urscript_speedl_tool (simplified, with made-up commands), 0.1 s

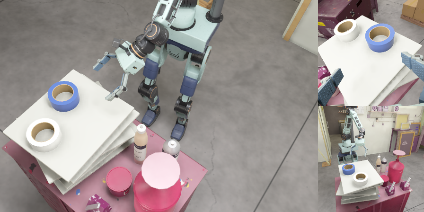R -148 958 712, -69 66 -30, -39 1 92, 138. Camera 1259, 6 84 55, 100 -7 0

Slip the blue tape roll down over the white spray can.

speedl(in_tool([0.097, 0.103, 0.138, -0.15, 0.07, 0.12]), a=5)
rq_move(0)
